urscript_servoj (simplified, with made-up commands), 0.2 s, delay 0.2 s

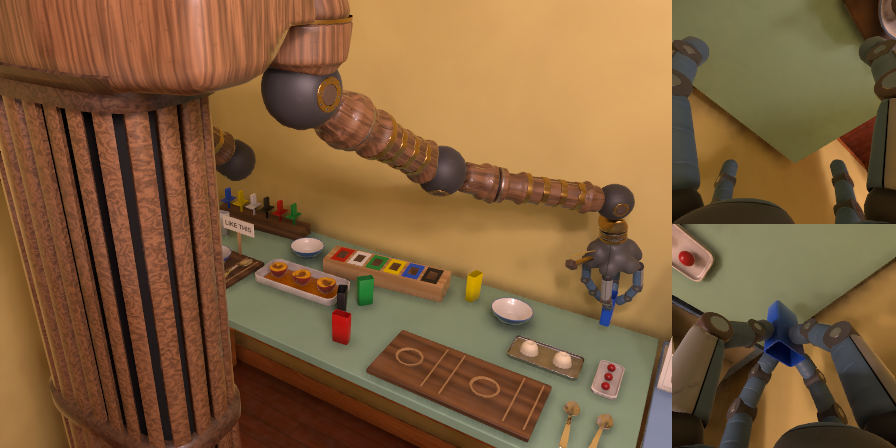R joints 11 58 73 52 -48 -69 -60, 742 -734 127, 20 -15 -97, 98 -2 21, 41, tips 0 -30 179, 21 0 179, 0 31 179, -19 0 179. L joints -14 48 87 97 -49 -97 11, 528 598 152, 0 0 -100, 0 -100 0, 195, tips 0 110 179, 110 0 179, 0 -110 179, -110 0 179. Torso joints 513. Base. Camera -648 -738 898, 78 46 -43, 51 -86 1
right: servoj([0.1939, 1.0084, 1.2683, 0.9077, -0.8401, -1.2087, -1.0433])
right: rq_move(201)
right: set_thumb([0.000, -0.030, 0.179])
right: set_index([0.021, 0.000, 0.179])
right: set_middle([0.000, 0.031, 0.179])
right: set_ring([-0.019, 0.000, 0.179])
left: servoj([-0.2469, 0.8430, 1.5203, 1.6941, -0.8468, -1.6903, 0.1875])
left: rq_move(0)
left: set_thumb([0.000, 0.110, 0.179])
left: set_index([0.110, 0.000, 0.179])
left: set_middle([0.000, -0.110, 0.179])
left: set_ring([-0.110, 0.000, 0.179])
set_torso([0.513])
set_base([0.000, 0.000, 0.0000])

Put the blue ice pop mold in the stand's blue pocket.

right: servoj([-0.0689, 0.9762, 1.3163, 1.2488, -0.8165, -1.3669, -1.0833])
right: rq_move(220)
right: set_thumb([0.000, -0.017, 0.173])
right: set_index([0.001, 0.000, 0.168])
right: set_middle([0.000, 0.013, 0.171])
right: set_ring([-0.001, 0.000, 0.169])
left: servoj([-0.2468, 0.8438, 1.5195, 1.6957, -0.8478, -1.6925, 0.1866])
set_torso([0.512])
set_base([0.000, 0.000, 0.0003])
